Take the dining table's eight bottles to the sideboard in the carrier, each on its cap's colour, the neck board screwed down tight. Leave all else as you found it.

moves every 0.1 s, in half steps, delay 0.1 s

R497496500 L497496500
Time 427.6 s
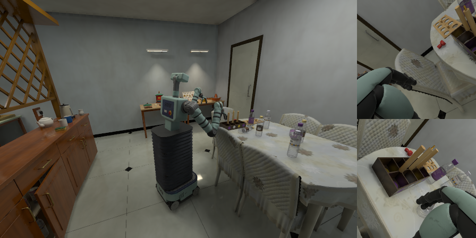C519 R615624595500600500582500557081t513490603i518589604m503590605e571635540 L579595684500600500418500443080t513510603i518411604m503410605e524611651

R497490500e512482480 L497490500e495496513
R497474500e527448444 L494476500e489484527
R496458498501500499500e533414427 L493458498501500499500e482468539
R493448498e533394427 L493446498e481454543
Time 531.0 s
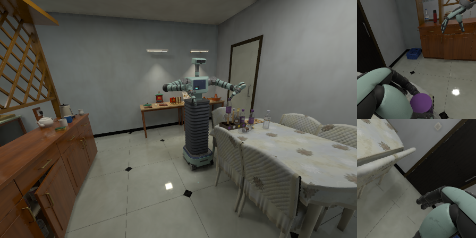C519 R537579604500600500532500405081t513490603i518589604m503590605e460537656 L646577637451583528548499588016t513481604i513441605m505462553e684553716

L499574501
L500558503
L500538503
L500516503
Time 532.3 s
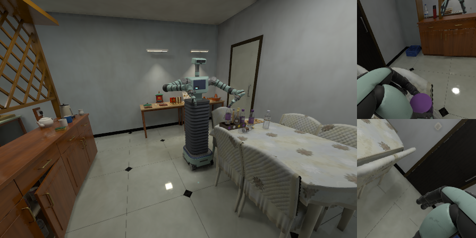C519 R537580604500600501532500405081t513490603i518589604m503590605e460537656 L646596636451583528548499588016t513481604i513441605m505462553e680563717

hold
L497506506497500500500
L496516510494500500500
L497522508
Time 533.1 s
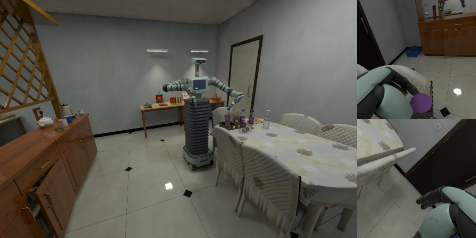C519 R537580604500600501532500405081t513490603i518589604m503590605e460537656 L645606637451583526548501588016t513481604i513441605m505462553e678567718

L499538501
L500532503
L500526503
L498514504
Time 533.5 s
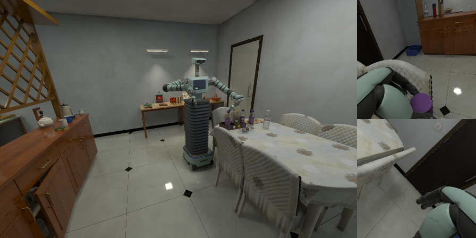C519 R537580604500600501532500405081t513490603i518589604m503590605e460537656 L645613637451583526548501588016t513481604i513441605m505462553e675570718

Lt501489497i501512497
Lt500496499i500504499
Lt500501500i500499500
Lt500501500
Lt500502500i500498500
Lt500502500i500498500
Lt500506500i500494500m500500501
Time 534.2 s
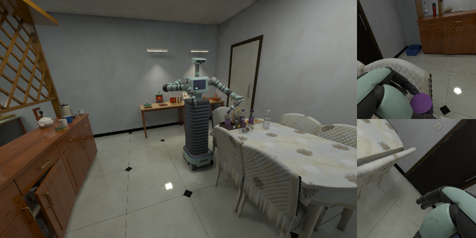C519 R537580604500600501532500405081t513490603i518589604m503590605e460537656 L645614638451584526548501588020t513483604i513439605m505462553e675571718

Li500494500m500501505
Lm500500505
Lm500500505
Lm500500505
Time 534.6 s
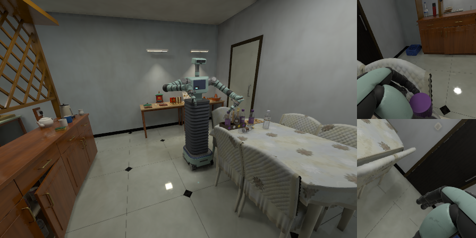C519 R537580604500600501532500405081t513490603i518589604m503590605e460537656 L645614638451584526548501588028t513489604i513433605m505463557e675571718

hold
hold
L500480500m500500501
L501460501m500500501
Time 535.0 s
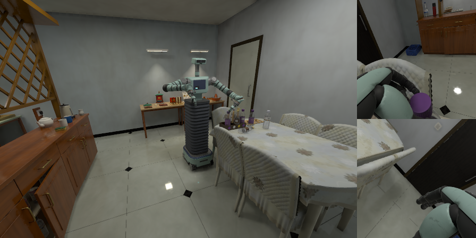C519 R537580604500600501532500405081t513490603i518589604m503590605e460537656 L645614638451584526548501588029t513489604i513432605m505463562e675571718

L507442504501498499500
L521434508500494497500t500502500i500498500
L549452511499486490500
L577478515498480483500
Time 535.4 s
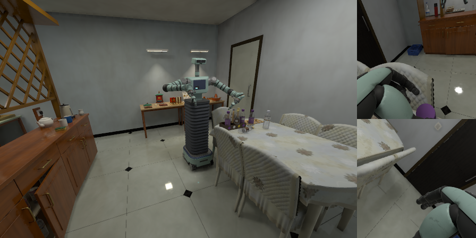C519 R537580604500600501532500405081t513490603i518589604m503590605e460537656 L648603638452584525546500589029t513489604i513432605m505463562e679566720

L592494518498476480500
L596502519498474480500
L594506518498472480500
L596506516498472477500
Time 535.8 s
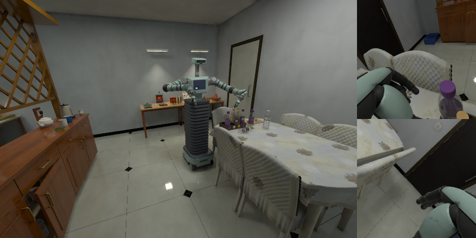C519 R537579604500600501532500405081t513490603i518589604m503590605e460537656 L670602641462591514526496596031t513491604i513431605m505463562e687560731

L596504516498474477500
L594504518499474479500
L594504518498472477500
L594506518498472477500
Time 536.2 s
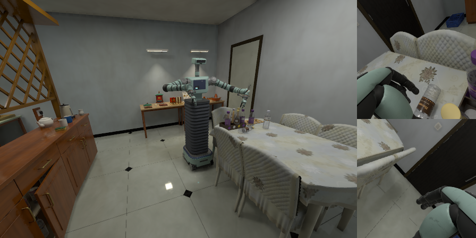C519 R537579604500600501532500405081t513490603i518589604m503590605e460537656 L689603644474596508507494600031t513491604i513431605m505463562e690558735

L594506518498474477500
L593506516498474477500
L586504515498474480500
L575504514499478482500
